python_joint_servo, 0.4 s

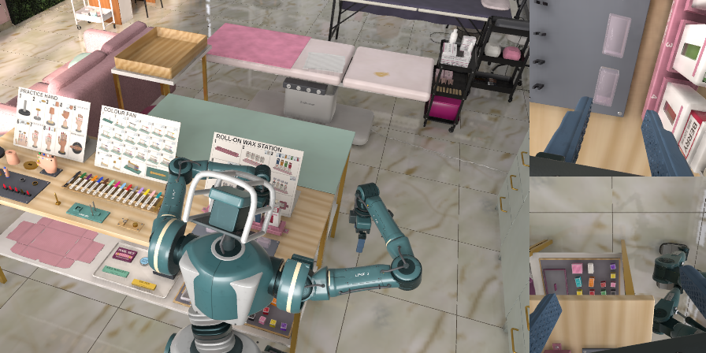R joints 142 71 -124 111 -71 100 -66, 377 -359 241, 0 -2 -100, -97 -23 0, 110. L joints 103 19 -97 94 -79 87 -19, 449 34 151, 1 1 -100, 100 -4 1, 47. Torso joints 341. Base. Camera -857 -374 1466, 74 23 -63, 32 -95 4
right.servo_j([2.483, 1.243, -2.170, 1.943, -1.236, 1.744, -1.161])
right.gripper.move(0.110)
left.servo_j([1.791, 0.340, -1.693, 1.634, -1.374, 1.517, -0.332])
left.gripper.move(0.047)
torso.move(0.341)
base.move(0.000, 0.000, 0.000)

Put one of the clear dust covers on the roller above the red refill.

right.servo_j([2.484, 1.244, -2.169, 1.944, -1.236, 1.744, -1.161])
left.servo_j([1.652, 0.288, -1.780, 1.660, -1.509, 1.379, -0.261])
